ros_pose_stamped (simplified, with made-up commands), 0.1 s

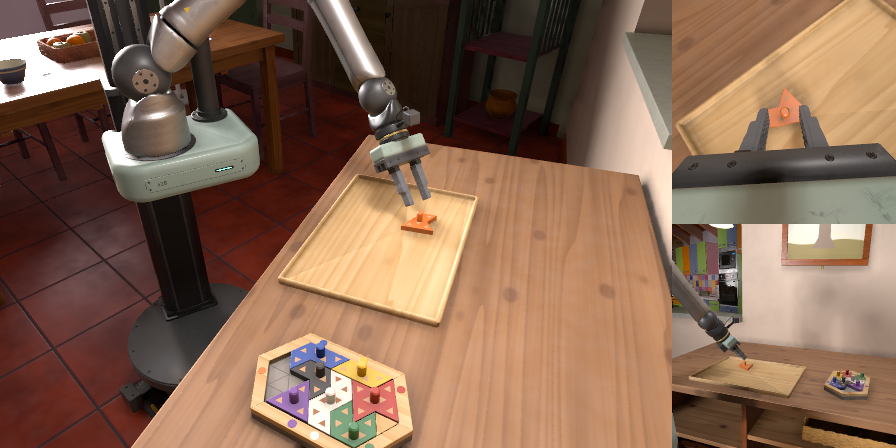R 450 424 66, 64 6 -76, 9 -100 0, 36. Base. Camera 1128 -126 593, -73 39 -57, 47 88 0
pose: {position: {x: 0.4496, y: 0.4236, z: 0.0661}, orientation: {x: -0.938, y: -0.043, z: -0.344, w: 0.015}}
gripper: {position: 0.0355}
base: {forward: 0.0000, left: 0.0000, turn_left: 0.000}

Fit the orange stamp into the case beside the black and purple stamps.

pose: {position: {x: 0.4565, y: 0.4239, z: 0.0531}, orientation: {x: -0.938, y: -0.043, z: -0.344, w: 0.015}}
